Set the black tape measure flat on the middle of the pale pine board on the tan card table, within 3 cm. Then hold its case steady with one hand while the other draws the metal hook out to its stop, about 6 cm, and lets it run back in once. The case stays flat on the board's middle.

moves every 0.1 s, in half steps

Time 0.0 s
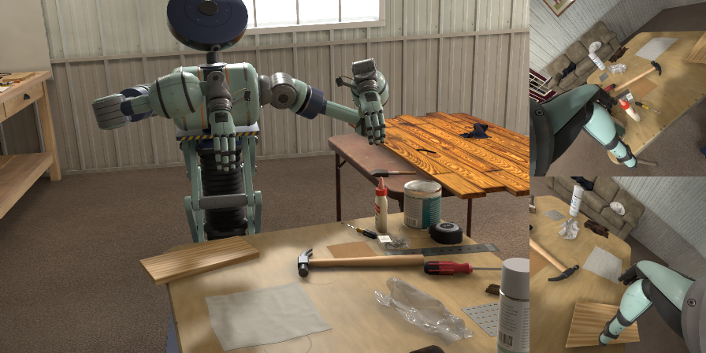C517 R468611650500600501509501400096t515488623i521606624m504606625r487607622e384576683 L572613709500600500491500600096t515512623i521394624m504394625r487393622e584620793

R499498504 L501500504
Rm500498500
Ri498500500m500481499r500489501
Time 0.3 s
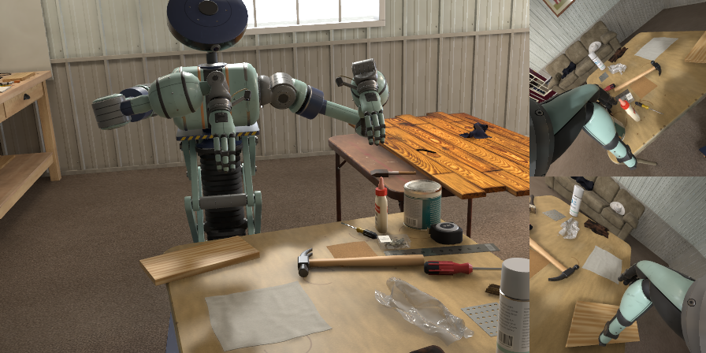C517 R468611650500600501509501400096t515488623i521606624m504606625r487607622e384576683 L572613709500600500491500600096t515512623i521394624m504394625r487393622e584620793

Ri496500500m500456485r500458494
Ri495500500m502446462r502437467
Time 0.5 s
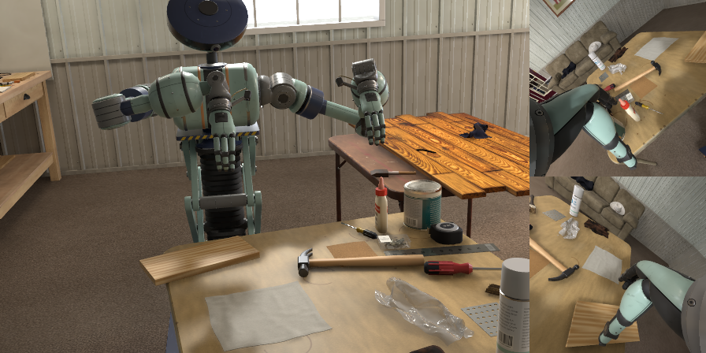C517 R468611650500600501509501400091t515488623i519605624m504582622r487588622e384576683 L572613709500600500491500600096t515512623i521394624m504394625r487393622e584620793

Rm502461457r503451448
Ri498500500m502484471r502480459
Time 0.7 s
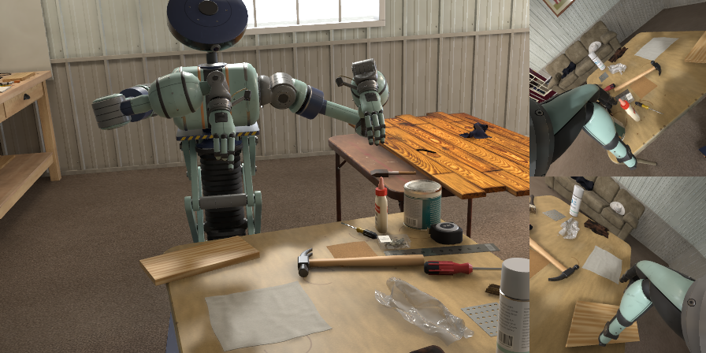C517 R468611650500600501509501400073t515488623i516604624m506547590r489542589e384576683 L572613709500600500491500600096t515512623i521394624m504394625r487393622e584620793

Rr501497481
Rm500499494r500499493
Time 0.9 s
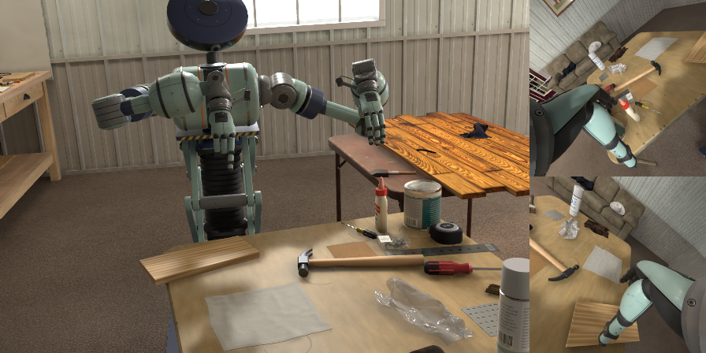C517 R468611650500600501509501400072t515488623i515605624m506544579r490540571e384576683 L572613709500600500491500600096t515512623i521394624m504394625r487393622e584620793

Rm500500495r500501495
Le507490486
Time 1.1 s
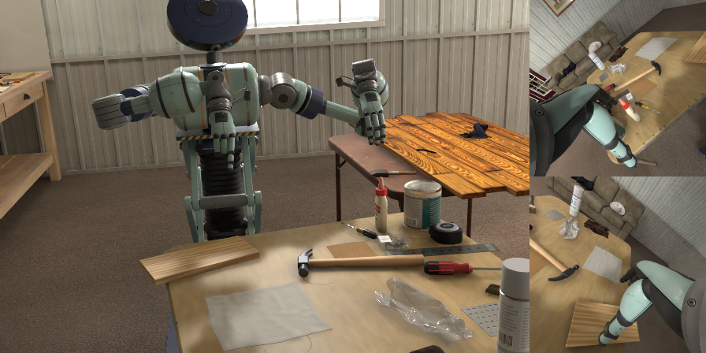C517 R468611650500600501509501400072t515488623i515606624m506543576r490539568e384576683 L572613709500600500491500600096t515512623i521394624m504394625r487393622e584620793

Le504500476
Le500508468
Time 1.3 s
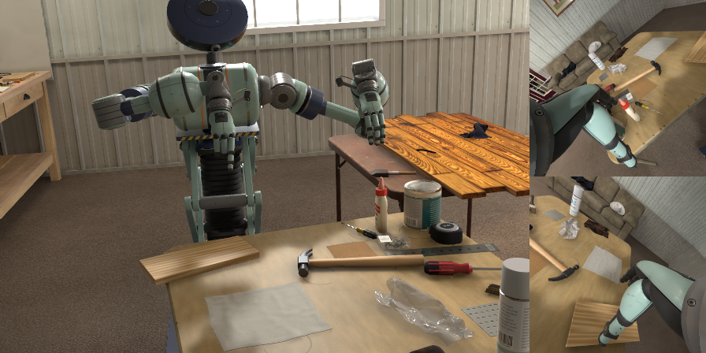C517 R468611650500600501509501400072t515488623i515606624m506544574r490540566e384576683 L572613709500600500491500600096t515512623i521394624m504394625r487393622e584622792

Le499512466
Le497512465
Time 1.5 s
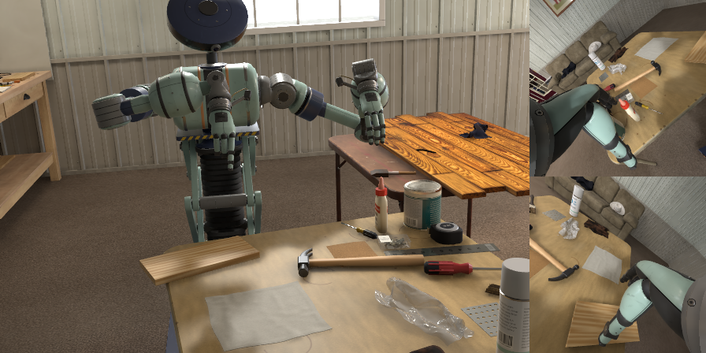C517 R468611650500600501509501400072t515488623i515606624m506544574r490541566e384576683 L572613709500600500491500600096t515512623i521394624m504394625r487393622e583625789

Le496514463
L506498496e498506468
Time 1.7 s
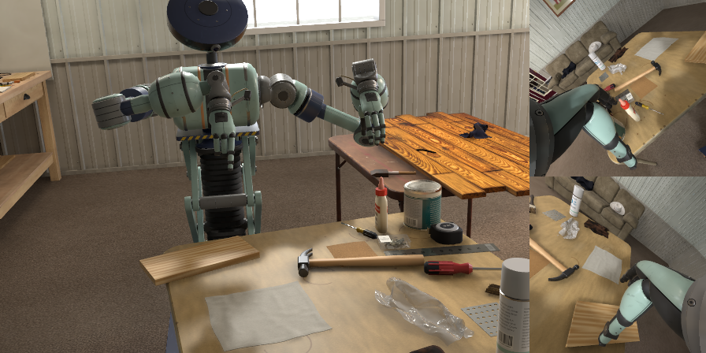C517 R468611650500600501509501400072t515488623i515606624m506544574r490541566e384576683 L572613709500600500491500600096t515512623i521394624m504394625r487393622e582627786

L517504482500498500500e506490477
L531510464504498501500
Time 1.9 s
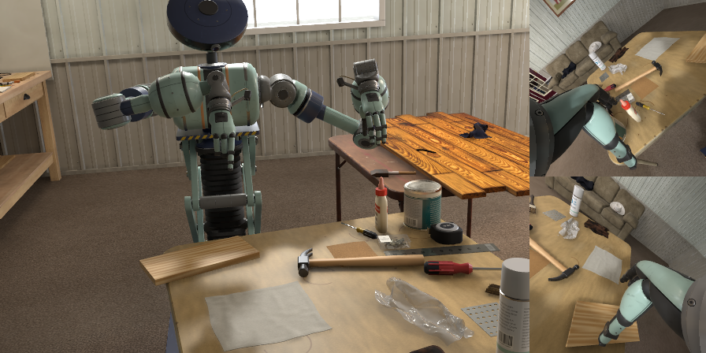C517 R468611650500600501509501400072t515488623i515606624m506544574r490541566e384576683 L573613707500600500490500600096t515512623i521394624m504394625r487393622e582628783

L545516448504498499500
L558520435504496499500
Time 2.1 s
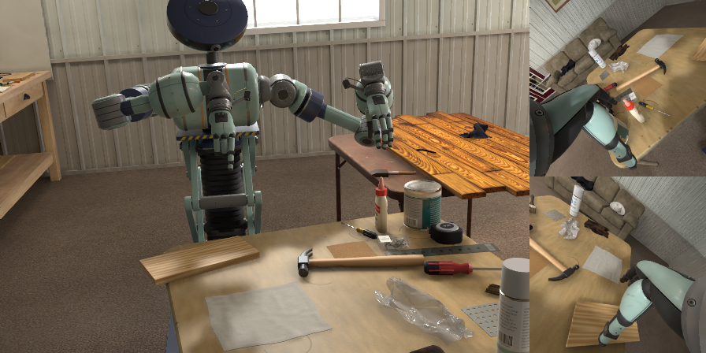C517 R468611650500600501509501400072t515488623i515606624m506544574r490541566e384576683 L577615702500600502490498599096t515512623i521394624m504394625r487393622e583625782

L566524425506496500500
L567524421506496502500
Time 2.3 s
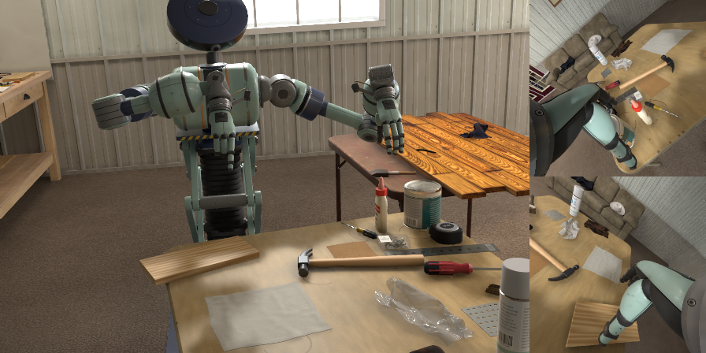C517 R468611650500600501509501400072t515488623i515606624m506544574r490541566e384576683 L584618694499600505488495599096t515512623i521394624m504394625r487393622e586620780

L566524425504496501500
L561524432504496501500e522428459
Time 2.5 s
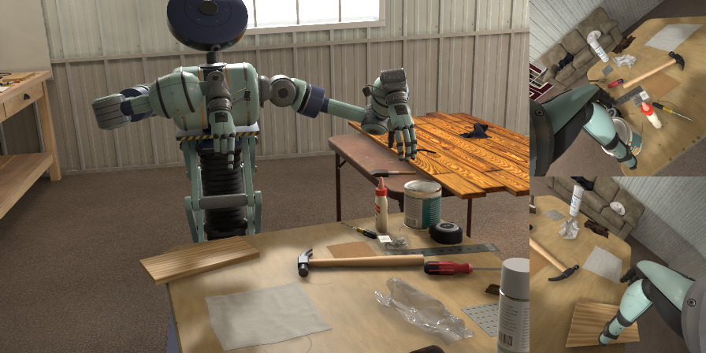C517 R468611650500600501509501400072t515488623i515606624m506544574r490541566e384576683 L591620686498600508487492599096t515512623i521394624m504394625r487393622e588613777

L555520445504496499500e515442456
L552518454503494499500e510450453
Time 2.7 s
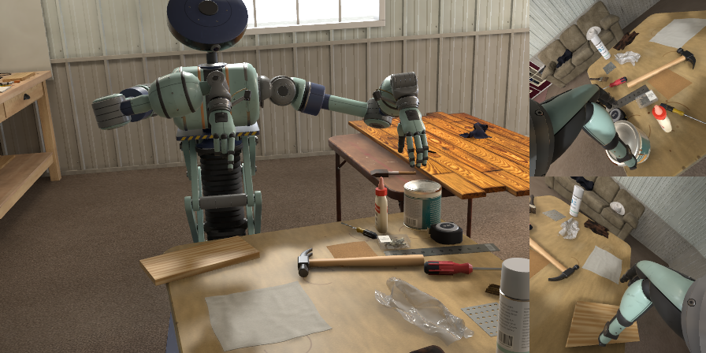C517 R468611650500600501509501400072t515488623i515606624m506544574r490541566e384576683 L597622679498599510486490598096t515512623i521394624m504394625r487393622e590607774

L549516455501494498500e501472441
L554516447500496500500e482516409
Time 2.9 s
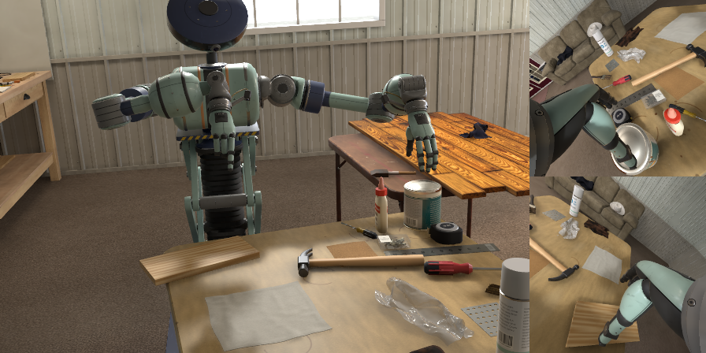C517 R468611650500600501509501400072t515488623i515606624m506544574r490541566e384576683 L602624674498599511484488598096t515512623i521394624m504394625r487393622e591602770

L555518437502496501500
L554530430504496499500
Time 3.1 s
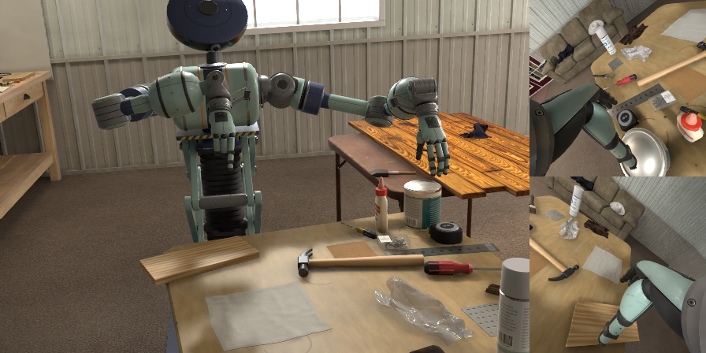C517 R468611650500600501509501400072t515488623i515606624m506544574r490541566e384576683 L608626667497599512482487598096t515512623i521394624m504394625r487393622e589606761

L556542428506496500500
L548558440504496499500
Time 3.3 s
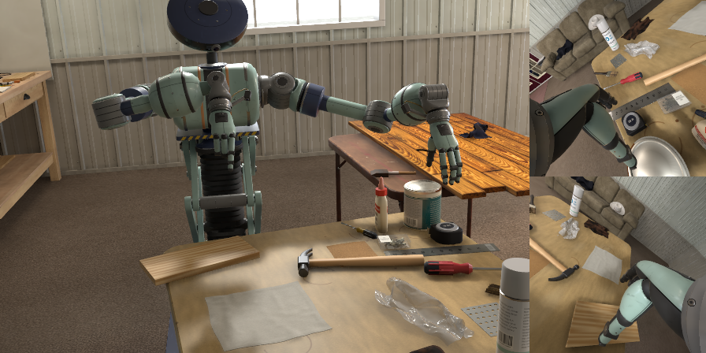C517 R468611650500600501509501400072t515488623i515606624m506544574r490541566e384576683 L614630660496599515481485597096t515512623i521394624m504394625r487393622e585607750

L534572455503498499500
L522578472
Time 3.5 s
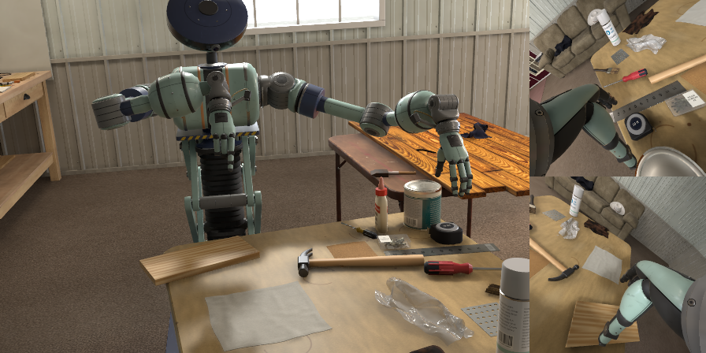C517 R468611650500600501509501400072t515488623i515606624m506544574r490541566e384576683 L619638655496599517480483596096t515512623i521394624m504394625r487393622e582607743

L511576485501500498500
L506566496
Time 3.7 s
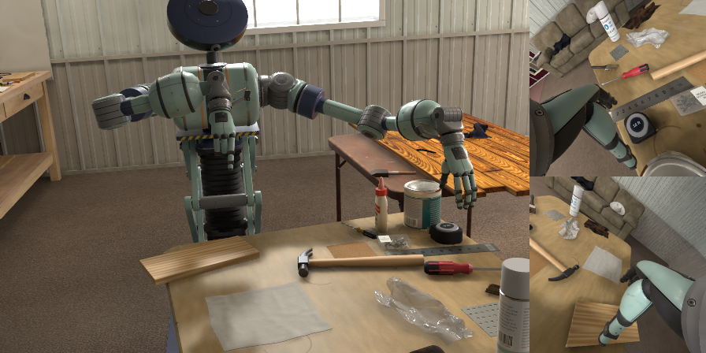C517 R468611650500600501509501400072t515488623i515606624m506544574r490541566e384576683 L620645652496598517480482596096t515512623i521394624m504394625r487393622e580609740

L499556502500498500500
L498540506
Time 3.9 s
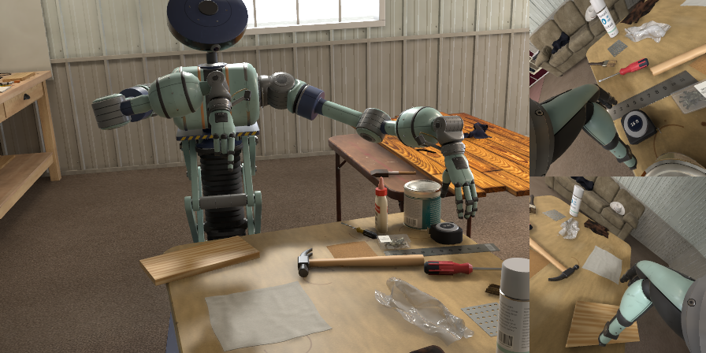C517 R468611650500600501509501400072t515488623i515606624m506544574r490541566e384576683 L621652652496598518480482596096t515512623i521394624m504394625r487393622e579611739

L496528505
L496514505
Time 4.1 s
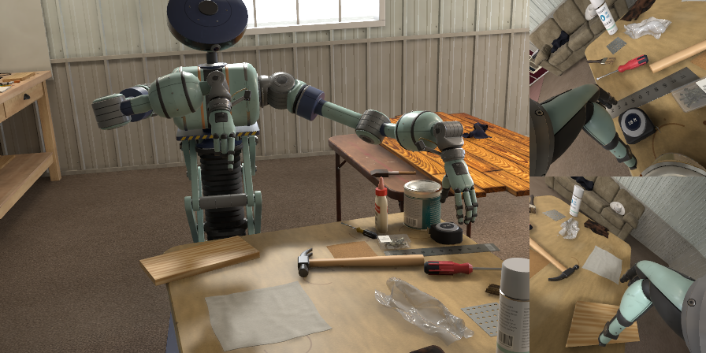C517 R468611650500600501509501400072t515488623i515606624m506544574r490541566e384576683 L621655652496598518479482596096t515512623i521394624m504394625r487393622e579612739

hold
hold
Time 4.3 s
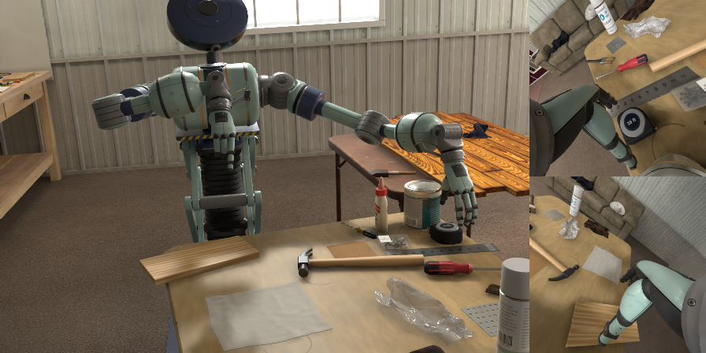C517 R468611650500600501509501400072t515488623i515606624m506544574r490541566e384576683 L621656652496598517479482596096t515512623i521394624m504394625r487393622e579612739

hold
hold
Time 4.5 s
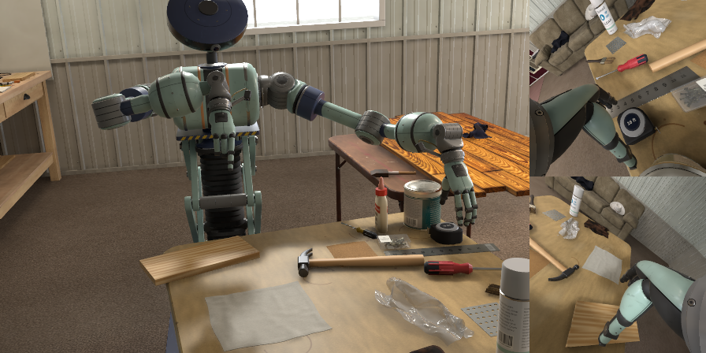C517 R468611650500600501509501400072t515488623i515606624m506544574r490541566e384576683 L621656652496598517479482596096t515512623i521394624m504394625r487393622e579612739

hold
L497498508
